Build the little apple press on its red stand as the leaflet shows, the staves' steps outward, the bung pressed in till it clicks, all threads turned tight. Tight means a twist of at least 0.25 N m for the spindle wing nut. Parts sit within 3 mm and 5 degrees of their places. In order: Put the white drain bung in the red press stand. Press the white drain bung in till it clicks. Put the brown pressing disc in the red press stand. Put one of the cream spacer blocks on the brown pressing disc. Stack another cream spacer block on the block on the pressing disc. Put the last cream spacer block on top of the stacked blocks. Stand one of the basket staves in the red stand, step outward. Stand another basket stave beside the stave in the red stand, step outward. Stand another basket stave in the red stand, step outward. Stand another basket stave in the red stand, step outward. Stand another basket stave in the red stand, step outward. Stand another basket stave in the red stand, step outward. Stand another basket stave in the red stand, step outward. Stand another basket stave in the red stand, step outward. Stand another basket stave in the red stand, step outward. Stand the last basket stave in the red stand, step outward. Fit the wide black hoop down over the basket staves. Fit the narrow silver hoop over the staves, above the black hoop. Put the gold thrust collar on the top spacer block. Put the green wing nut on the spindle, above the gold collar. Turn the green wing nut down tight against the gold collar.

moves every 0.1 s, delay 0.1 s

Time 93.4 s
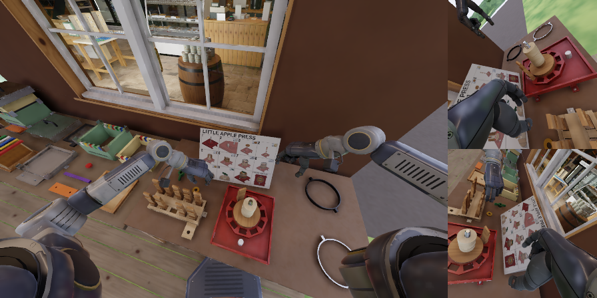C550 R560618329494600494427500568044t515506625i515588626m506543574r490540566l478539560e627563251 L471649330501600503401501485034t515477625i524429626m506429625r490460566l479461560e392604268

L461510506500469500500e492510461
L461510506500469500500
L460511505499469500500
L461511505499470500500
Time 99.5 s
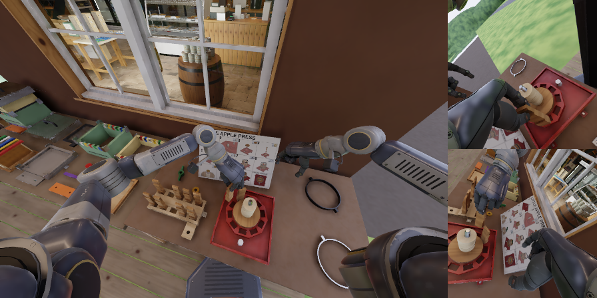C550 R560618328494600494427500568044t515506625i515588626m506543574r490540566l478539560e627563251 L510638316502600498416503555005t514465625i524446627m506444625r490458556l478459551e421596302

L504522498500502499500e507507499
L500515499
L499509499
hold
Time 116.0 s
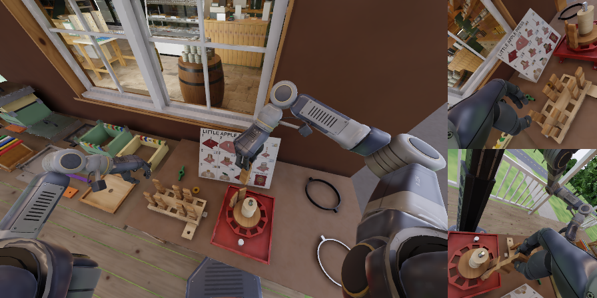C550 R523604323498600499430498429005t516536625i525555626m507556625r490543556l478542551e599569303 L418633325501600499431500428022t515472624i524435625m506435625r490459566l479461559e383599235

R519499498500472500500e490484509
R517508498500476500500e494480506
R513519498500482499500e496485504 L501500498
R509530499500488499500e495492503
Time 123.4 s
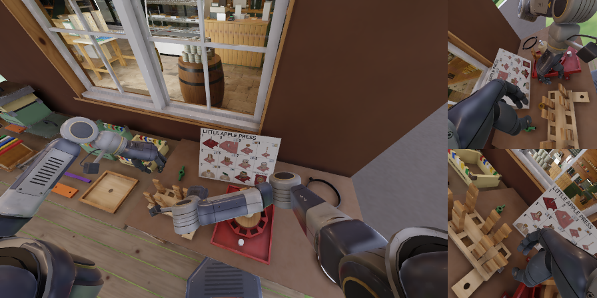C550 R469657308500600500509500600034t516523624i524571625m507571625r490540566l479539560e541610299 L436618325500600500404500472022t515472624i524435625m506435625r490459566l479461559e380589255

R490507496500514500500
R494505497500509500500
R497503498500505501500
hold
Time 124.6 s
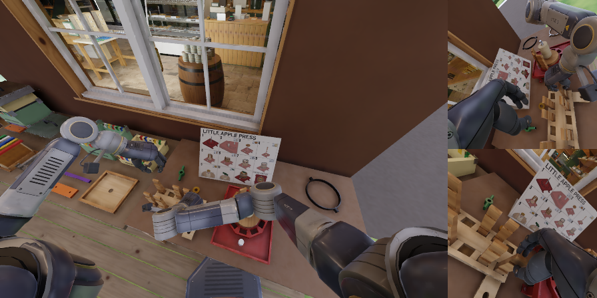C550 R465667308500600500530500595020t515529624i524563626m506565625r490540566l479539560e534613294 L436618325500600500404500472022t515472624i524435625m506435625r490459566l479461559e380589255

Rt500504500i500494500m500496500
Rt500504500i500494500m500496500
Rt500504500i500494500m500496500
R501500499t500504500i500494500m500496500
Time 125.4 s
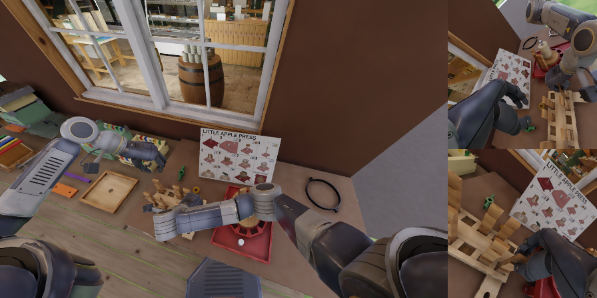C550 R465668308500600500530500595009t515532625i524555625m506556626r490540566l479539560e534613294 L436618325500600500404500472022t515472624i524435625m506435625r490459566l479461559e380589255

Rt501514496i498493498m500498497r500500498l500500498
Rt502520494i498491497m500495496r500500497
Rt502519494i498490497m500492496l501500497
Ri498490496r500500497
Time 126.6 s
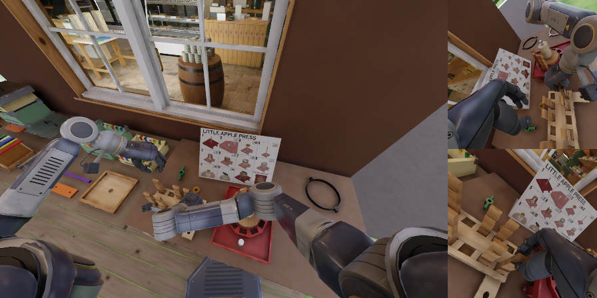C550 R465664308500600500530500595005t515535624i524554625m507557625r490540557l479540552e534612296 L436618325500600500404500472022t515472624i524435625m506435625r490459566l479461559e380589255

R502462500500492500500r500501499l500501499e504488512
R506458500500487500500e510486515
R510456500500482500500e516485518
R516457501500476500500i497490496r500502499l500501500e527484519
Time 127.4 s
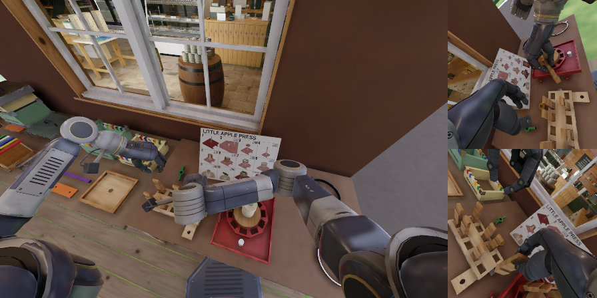C550 R476630309499600501472499596005t514535624i523554626m507556625r490543556l478542551e559599308 L436618325500600500404500472022t515472624i524435625m506435625r490459566l479461559e380589255

R536469502500469500500e565484495
R536470503500469500500e564484487
R537471504499469500500
R537474504499469500500
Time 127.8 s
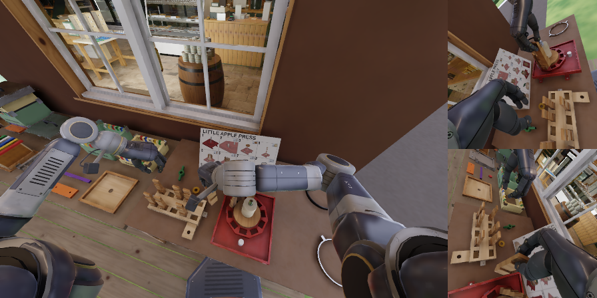C550 R492617311500600501431499572005t514535624i523554626m507556625r490543556l478542551e587592303 L436618325500600500404500472022t515472624i524435625m506435625r490459566l479461559e380589254

R537477504500469501500
R537481504500469501500
R537485504500469501500
R536489504500469501500
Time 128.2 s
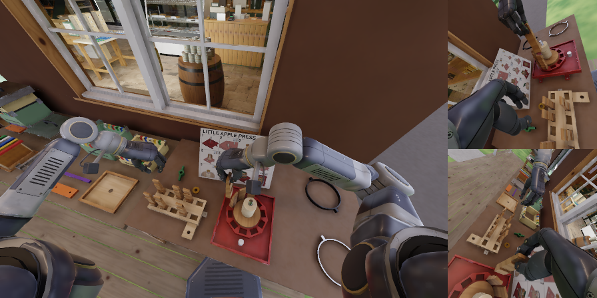C550 R508608313499600501406499533005t514535624i523554626m507556625r490543556l478542551e604590291 L436618325500600500404500472022t515472624i524435625m506435625r490459566l479461559e380589255

R536492503499469500500
R536494503499468500500
R536494503500468500500
R535496503500470500500
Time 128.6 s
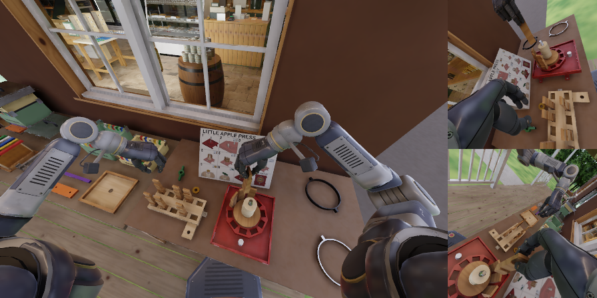C550 R524604315498600500401498486005t514535624i523554626m507556625r490543556l478542551e608590286 L436618325500600500404500472022t515472624i524435625m506435625r490459566l479461559e380589255

R533500503499471499500e504487504
R528509502499475499500t504517494e507483502
R522518501500481499500e507487498
R515529500500487499500e506495495
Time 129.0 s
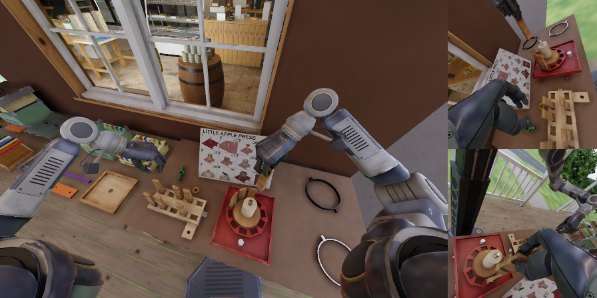C550 R538606316498600499414497448005t515535624i523554626m507556625r490543556l478542551e611585285 L436618325500600500404500472022t515472624i524435625m506435625r490459566l479461559e380589254

R509539500500492500500e502507493
R504546499500496500500e498519491
R501550498e495523490
R500549499e495522490
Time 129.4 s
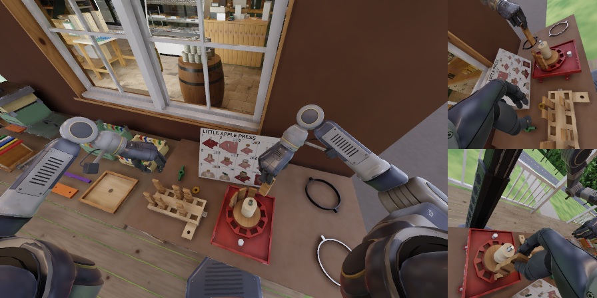C550 R541624317498600498421497439005t515535624i523554626m507556625r490543556l478542551e610591281 L436618325500600500404500472022t515472624i524435625m506435625r490459566l479461559e379589255

R500545499e494519492
R500537498e495515493
R500528498
R500518499
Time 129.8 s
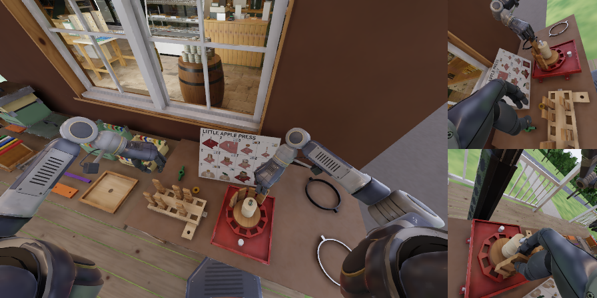C550 R541643316498600498421498439005t515535624i523554626m507556625r490543556l478542551e608599278 L436618325500600500404500472022t515472624i524435625m506435625r490459566l479461559e380589255

R500510499
R500504499
hold
hold
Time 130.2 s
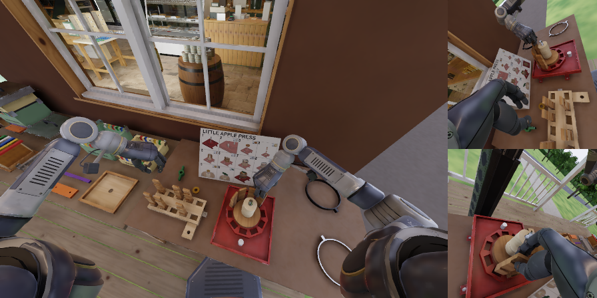C550 R541648317498600498420498439005t515535624i523554626m507556625r490543556l478542551e608600277 L436618325500600500404500472022t515472624i524435625m506435625r490459566l479461559e380589255

R501499499
hold
R500500499500502500500
R500501500500504499500
R500502500500505499500
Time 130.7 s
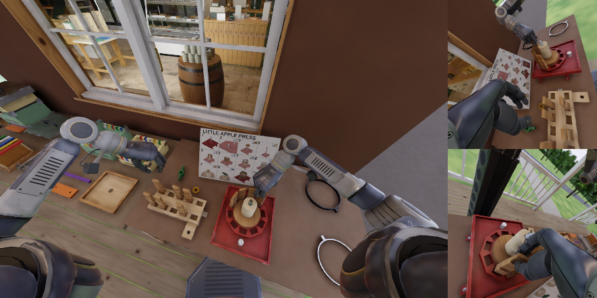C550 R541648317499600498419498442005t515535624i523554626m507556625r490543556l478542551e608600277 L436618325500600500404500472022t515472624i524435625m506435625r490459566l479461559e380589255

R500502500500506498500
R500503500500505498500
R500503500
R501504499500501500500
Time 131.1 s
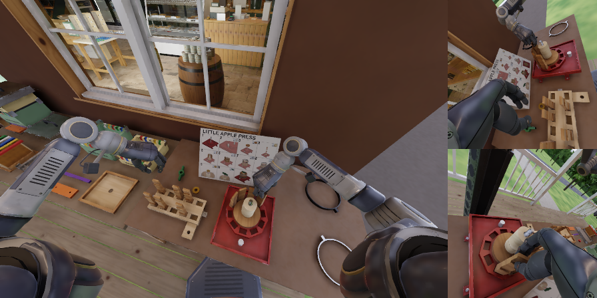C550 R541649317501600498415500447005t515535624i523554626m507556625r490543556l478542551e608601276 L436618325500600500404500472022t515472624i524435625m506435625r490459566l479461559e380589255

R501504499
R500505499
R500505499
R500505499
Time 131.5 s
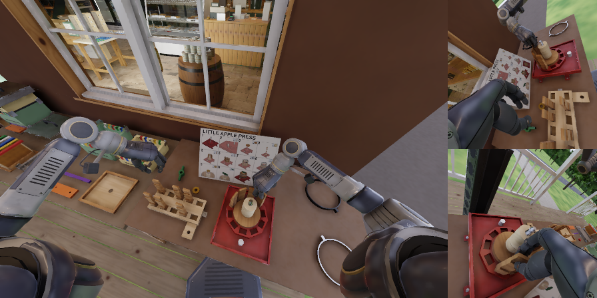C550 R541652317501600498415500448005t515535624i523554626m507556625r490543556l478542551e607602275 L436618325500600500404500472022t515472624i524435625m506435625r490459566l479461559e380589255

R500505499
R500504498
R500504498
R501504499
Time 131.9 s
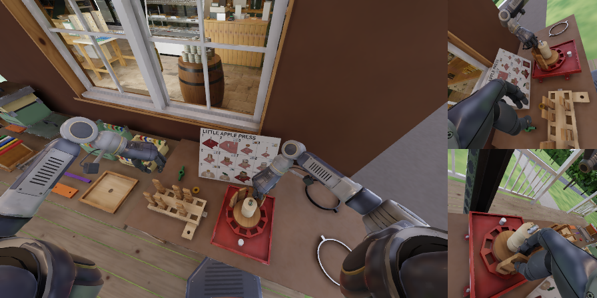C550 R541654317501600498415500448005t515535624i523554626m507556625r490543556l478542551e607603275 L436618325500600500404500472022t515472624i524435625m506435625r490459566l479461559e380589255

R501503500
hold
R500500499
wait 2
Rt502514496i499491497m499494498
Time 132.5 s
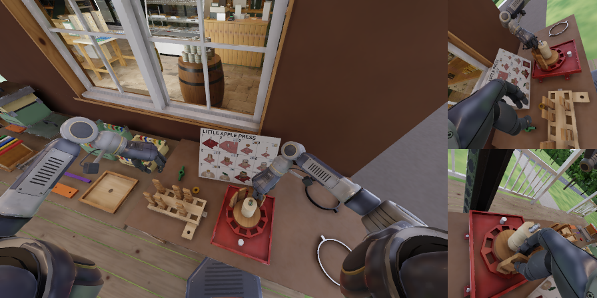C550 R541655317501600498415500448005t515535624i523554626m507556625r490543556l478542551e607603275 L436618325500600500404500472022t515472624i524435625m506435625r490459566l479461559e380589255

R500500499t501505499i500497499m499498499
Rt500499500i500501500m500501500
Rt500498500i499502500m501502500
R501497499t500497500i500503500m501503500
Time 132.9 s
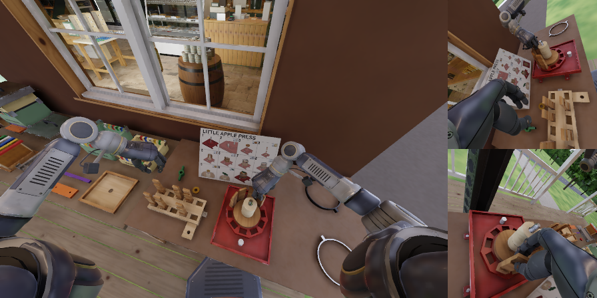C550 R541655317501600498415500448008t515533625i524555626m506557625r490543556l478542551e607603275 L436618325500600500404500472022t515472624i524435625m506435625r490459566l479461559e380589255

R501493499t500496500i500504500m500504500e503495503
R500487499t500496500i500509500m500506500r500499502l500500502e504492504
R500481498m499505500r500498506l501498505
R500475497r500499504l500499503
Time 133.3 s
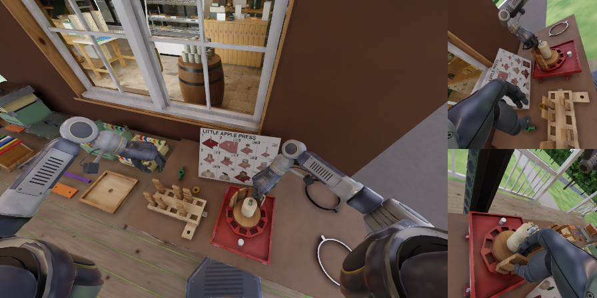C550 R541651317501600498415500448019t515529625i524562626m507563625r490542557l478542552e608601276 L436618325500600500404500472022t515472624i524435625m506435625r490459566l479461559e380589255

R501473493r500499502l501498505
R501476487r500498504
R501482482
R501490480l500500502
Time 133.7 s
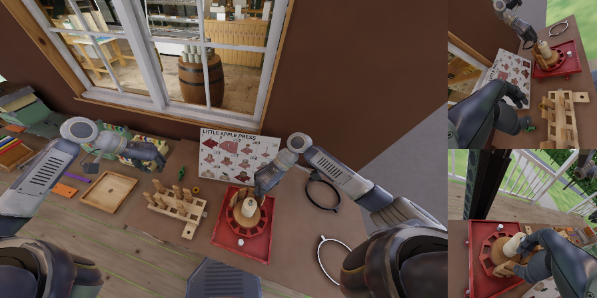C550 R541640313501600498415500448022t515528625i524565626m506565625r490540563l479539558e611598273 L436618325500600500404500472022t515472624i524435625m506435625r490459566l479461559e380589255

R500497479r500500502e506501487
R500502482e504501489
R500503488r500501501 L500499499
R500502493r500501501
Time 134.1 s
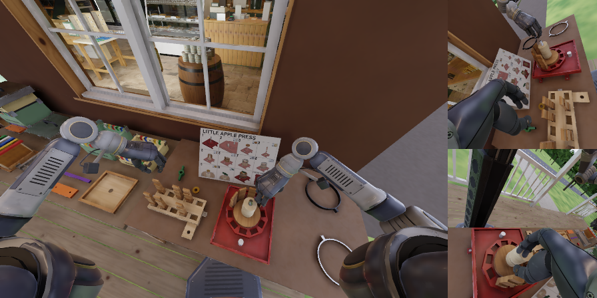C550 R541640306501600498415500448022t515528625i524565626m506565625r490539565l478539559e613599268 L436618325500600500404500472022t515472624i524435625m506435625r490459566l479461559e379589255

hold
hold
hold
hold
B497504496
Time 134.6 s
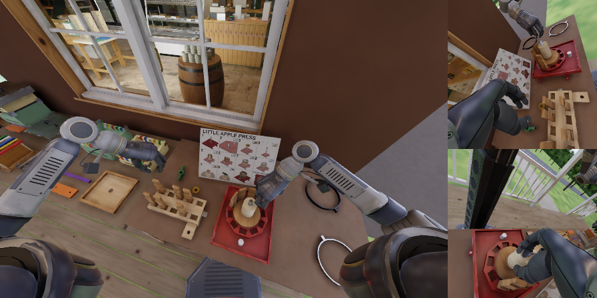C550 R541640305501600498415500448022t515528625i524565626m506565625r490540566l479539559e613600268 L436618325500600500404500472022t515472624i524435625m506435625r490459566l479461559e380589255

B491513488
B484524478
B478534469
B473542462
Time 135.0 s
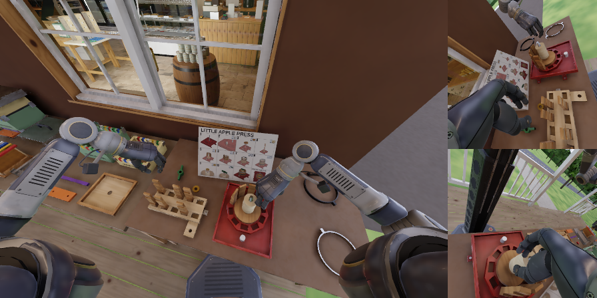C550 R540640304501600498415499448022t515528625i524565626m506565625r490540566l479539559e611599266 L435618325499600500404499472022t515472624i524435625m506435625r490459566l479461559e378589253

B470548457
B468551454
B468552454
B469549455
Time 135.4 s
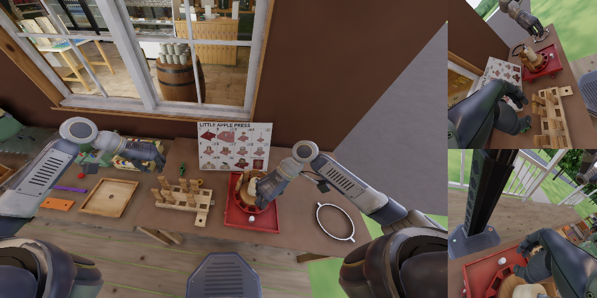C549 R541640305501600498415500448022t515528625i524565626m506565625r490540566l479539559e613600268 L436618326500600500404500472022t515472624i524435625m506435625r490459566l479461559e380589255

B472545459
B476539465
B481530472
B486520481
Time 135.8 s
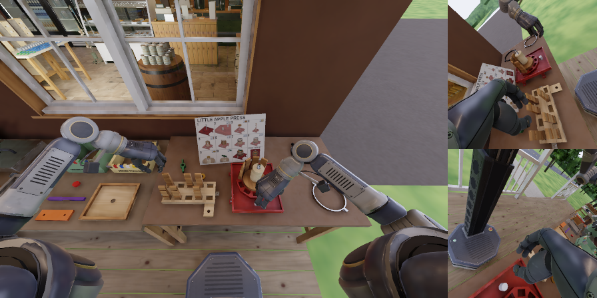C549 R542640305501600498415500448022t515528625i524565626m506565625r490540566l479539559e614600269 L436618326500600500404500472022t515472624i524435625m506435625r490459566l479461559e381589256

B493509491
hold
hold
hold
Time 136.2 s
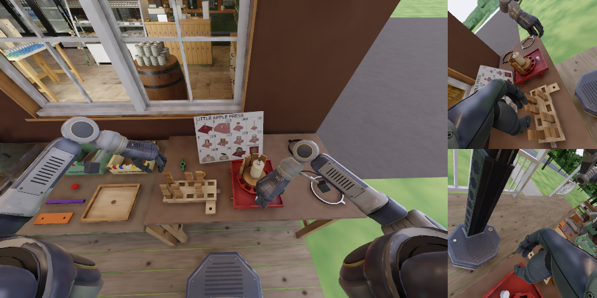C550 R542640305501600498415500448022t515528625i524565626m506565625r490540566l479539559e613600268 L436618326500600500404500472022t515472624i524435625m506435625r490459566l479461559e379589255

hold
hold
hold
hold
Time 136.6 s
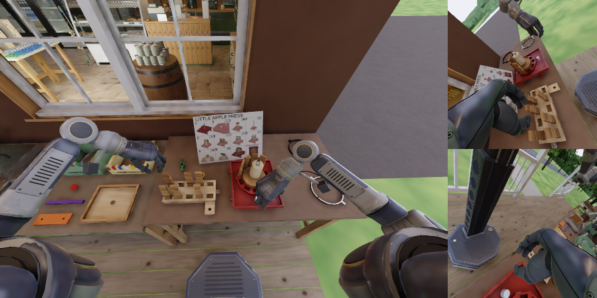C550 R541640305501600498415500448022t515528625i524565626m506565625r490540566l479539559e613600268 L436618325500600500404500472022t515472624i524435625m506435625r490459566l479461559e380589255

hold
hold
R497500501500503500500m500501500 L497499499
R492499503500506500500t500495499i500505499m500506500 L490499498
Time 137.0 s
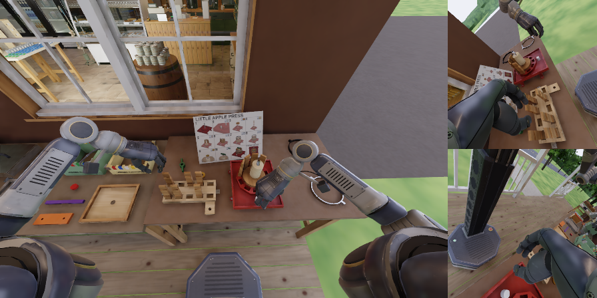C550 R541640305501600498414500449022t515528625i524565626m506565625r490540566l479539559e612600268 L435618325500600500404500472022t515472624i524435625m506435625r490459566l479461559e379589254

R486498507500510500500 L482500497
R481498511501515500500 L476500497
R475498515501521500500t500498500i500502500 L468500497
R470498518500525500500 L462499497e496495488
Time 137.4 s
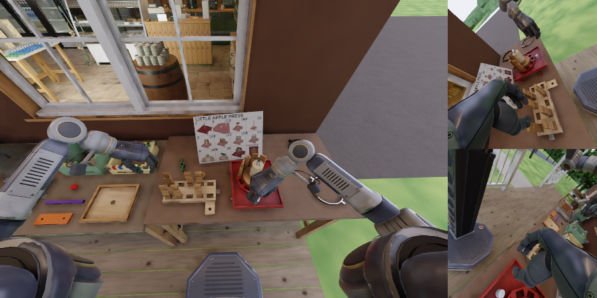C550 R532639311501600498404500470032t514523624i524570625m506571625r490540566l479539559e610602270 L425618325500600500404500472022t515472624i524435625m506435625r490459566l479461559e379589250

R467497520500527500500 L460499496e496493489
R466497521501528500500 L461500496e497494492
R466498521501529500500 L466500497e498495495
R466499520501529500500 L473499497e498496498
